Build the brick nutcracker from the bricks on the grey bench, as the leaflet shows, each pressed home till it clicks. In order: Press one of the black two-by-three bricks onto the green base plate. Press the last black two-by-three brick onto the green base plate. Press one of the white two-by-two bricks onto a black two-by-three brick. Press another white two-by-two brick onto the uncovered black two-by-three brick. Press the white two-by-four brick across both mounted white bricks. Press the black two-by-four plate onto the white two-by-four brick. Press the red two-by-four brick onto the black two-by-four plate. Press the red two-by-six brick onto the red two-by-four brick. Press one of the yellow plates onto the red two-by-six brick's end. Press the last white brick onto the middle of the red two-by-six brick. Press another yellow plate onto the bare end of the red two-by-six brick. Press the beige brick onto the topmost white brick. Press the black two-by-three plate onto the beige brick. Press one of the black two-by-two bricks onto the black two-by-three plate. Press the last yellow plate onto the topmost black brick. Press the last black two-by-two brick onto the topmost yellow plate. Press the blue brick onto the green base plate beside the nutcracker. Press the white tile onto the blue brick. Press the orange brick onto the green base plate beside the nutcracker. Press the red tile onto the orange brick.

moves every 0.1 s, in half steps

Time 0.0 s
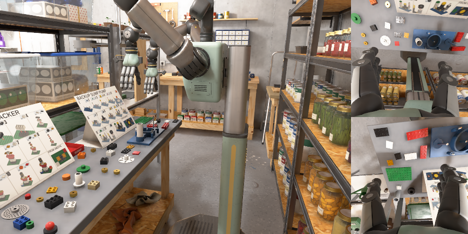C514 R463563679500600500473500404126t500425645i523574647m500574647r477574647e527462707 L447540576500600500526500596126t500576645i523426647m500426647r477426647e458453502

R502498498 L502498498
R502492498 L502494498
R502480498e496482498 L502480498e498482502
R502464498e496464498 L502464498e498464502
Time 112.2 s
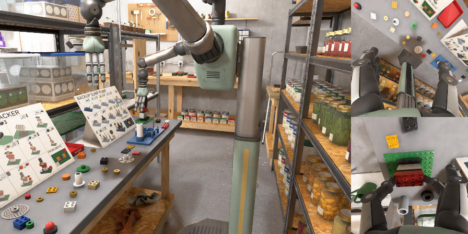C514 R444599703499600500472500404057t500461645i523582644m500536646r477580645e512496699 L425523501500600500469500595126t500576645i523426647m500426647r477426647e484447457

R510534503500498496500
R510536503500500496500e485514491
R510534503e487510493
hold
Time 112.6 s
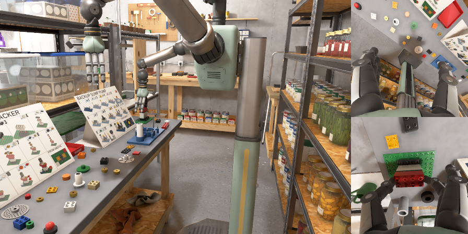C514 R444600703500600501472501404057t500461644i523582644m500535646r477580645e511496698 L425523501500600501469499595126t500576645i523426647m500426647r477426647e484447458

hold
hold
R508512501t500522496i500499500m500468492
R504494500500500500500t500507499m500488499
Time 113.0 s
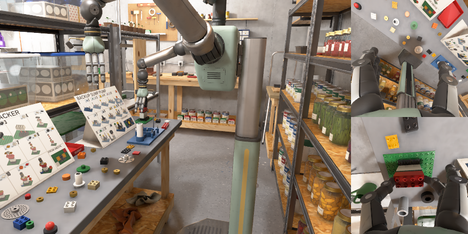C514 R444600703500600501472501404057t500461644i523582644m500535646r477580645e511497698 L424524501500600501469499595126t500576645i523426647m500426647r477426647e484447458

R502494500t500499500i500501500m500499500
Ri500501500m500500499
R506494498m500500499
R504492498t500499500m500499500
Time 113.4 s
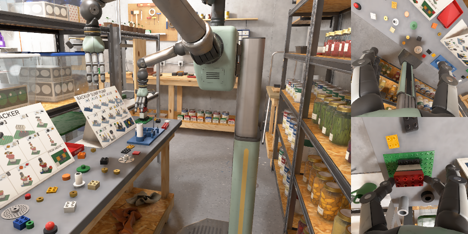C514 R444600703500600500472500404061t500459645i523582644m500538645r477580645e512496699 L424523502500600500469500595126t500576645i523426647m500426647r477426647e484447457

R502482498t500498500m500501501
R502470498500498500500t500493500i500507496m500507501r500508496
R510462493500492500500t500493500i500511493m500509501r500513493
R519462483500486500500t500502500i500519486m500498500r500521485
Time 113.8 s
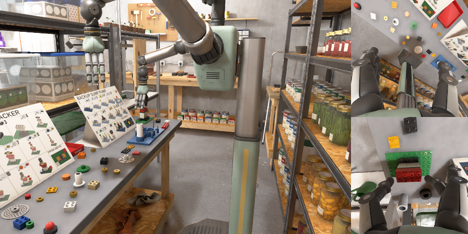C514 R445595703500600501473501404068t500456645i523585642m500541646r477584643e514493700 L424524501500600500469500595126t500576645i523426647m500426647r477426647e484447457

R536474465500472500500t500509500m500491500
R551484450500458500500t500512500m500488500
R558492444500448498500t500501500m500499500
R560496440498442498500t500508499i500499501m500488498r500504497e531486514
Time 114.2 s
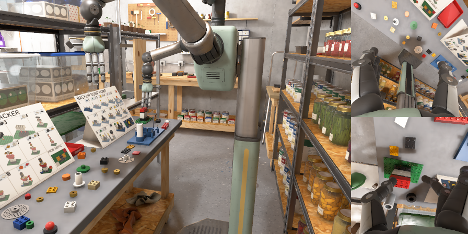C514 R455590693500600501504501400055t500462645i523602630m500535647r477598633e522490705 L424523501500600500469500595126t500576645i523426647m500426647r477426647e484447457

R560500440498438498500t500501500i500501499m500498500r500504496
R558502440500434500500t500505500m500497500
R558504442500432500500t500504500i500501499m500494500r500502498
R558504442498434498500t500514498i500496504m500479495r500497503
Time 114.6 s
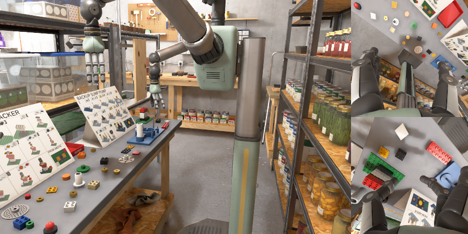C514 R467591680499600501552501414047t500465645i523602629m500530646r477602630e529488708 L424524501500600500469500595126t500576645i523426647m500426647r477426647e484447457

R556508442498434498500t500502500i500501500m500501500r500501499
R554514444500436498500e506500504
R552522448500442498500e498502500
R549530452500446498500r500504496e492508499
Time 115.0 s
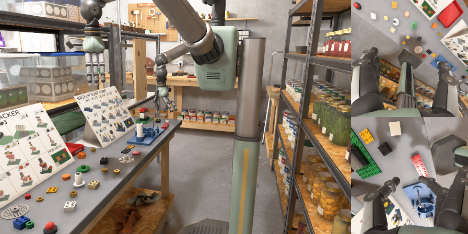C514 R480594668500600500586500449043t500469644i523601630m500529646r477599632e531489708 L424523501500600500469500595126t500576645i523426647m500426647r477426647e484447458

R538540463498452500500r500504496
R528550474498458500500
R515550487500468500500e490538499
R508544495500478500500e494536498
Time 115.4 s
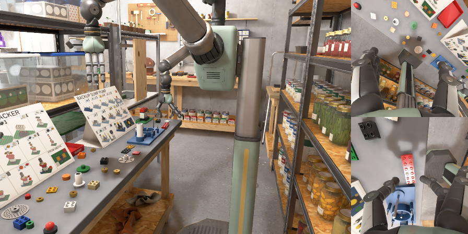C514 R485604662500600500598500479045t500468645i523601631m500531646r477599633e529494708 L424524501500600500469500595126t500576645i523426647m500426647r477426647e484447458

R504532500500488500500
R502520500r500504496
R502510498
R502504500
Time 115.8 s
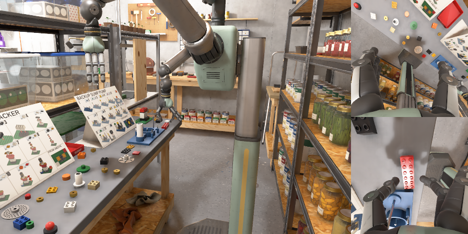C514 R486609662500600500599500484045t500468645i523601631m500531646r477599633e528498707 L424524501500600500469500595126t500576645i523426647m500426647r477426647e484447457

Rr500504496
R502500500
hold
Rr500504496
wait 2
R498504498
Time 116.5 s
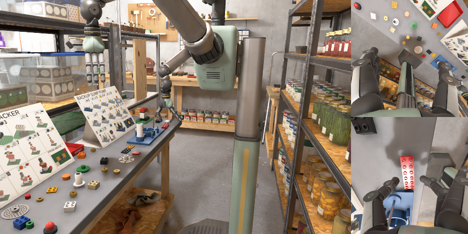C514 R486610662500600500599500484045t500468645i523601631m500531646r477598633e528498707 L424524501500600500469500595126t500576645i523426647m500426647r477426647e484447457

R496510496r500504496
R498518498
R500524500t500501500m500499500r500505496
R502522500t500505500m500495500
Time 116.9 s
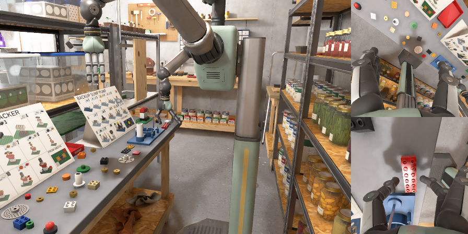C514 R485614661500600500599500484045t500468645i523601631m500530646r477599632e526500707 L424524501500600500469500595126t500576645i523426647m500426647r477426647e484447457

R502516498t500508500m500492500
R502510498t500502500m500497500
R502504500t500510498i500499500m500485496r500499500
Rt500501500i500501499m500499500r500501499
